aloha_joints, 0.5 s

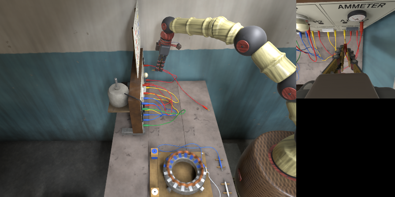R joints 42 41 14 51 8 66 -51, 658 -505 229, 18 2 -98, 11 -99 0, 9. Torso joints 229. Base. Camera 596 461 984, 10 -68 -73, -99 -11 -3
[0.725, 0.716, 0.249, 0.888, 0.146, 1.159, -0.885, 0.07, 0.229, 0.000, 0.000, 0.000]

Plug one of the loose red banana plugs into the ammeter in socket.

[0.689, 0.822, 0.200, 0.779, 0.140, 1.196, -0.821, 0.00, 0.229, 0.000, 0.000, 0.000]
